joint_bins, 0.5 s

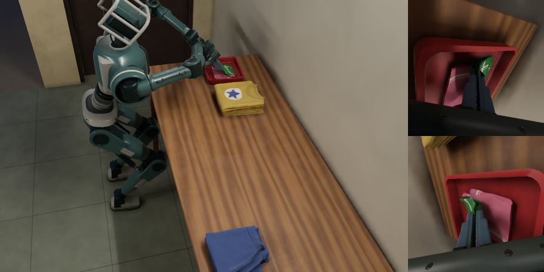R joints 98 -7 -105 72 -121 74 173, 583 96 74, 67 -5 -74, -74 -9 -66, 4. L joints 101 51 -112 107 -124 45 161, 582 192 60, 66 -20 -73, 74 3 67, 2. Torso joints 258. Base. Camera -31 -1667 1384, 21 67 -71, 97 -25 5

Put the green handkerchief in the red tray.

113 135 142 143 107 141 129 15 113 135 140 142 110 139 139 0 128 128 128 128
